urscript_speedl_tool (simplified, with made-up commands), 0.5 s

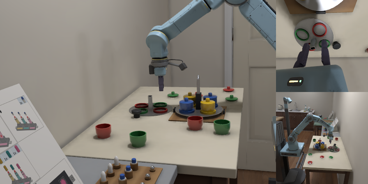R 73 322 1356, 1 100 0, -11 0 -99, 35. Base. Camera 1287, -1 24 97, 100 6 0

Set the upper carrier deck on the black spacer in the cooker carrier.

speedl(in_tool([-0.097, -0.069, 0.037, -0.01, -0.01, -0.11]), a=5)
rq_move(129)
set_base([0.000, 0.000, 0.000])
